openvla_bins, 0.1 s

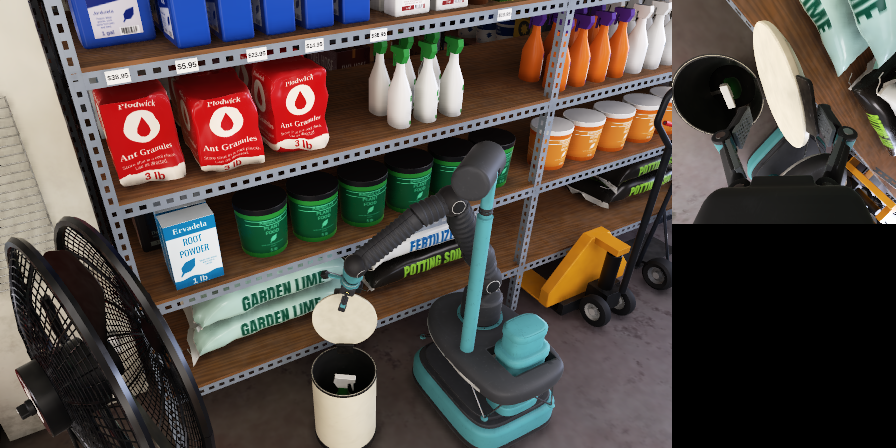R 31 275 2018, -15 58 80, 24 -77 60, 81. Camera 1917, -3 -84 -54

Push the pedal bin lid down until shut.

127 141 115 130 132 123 208
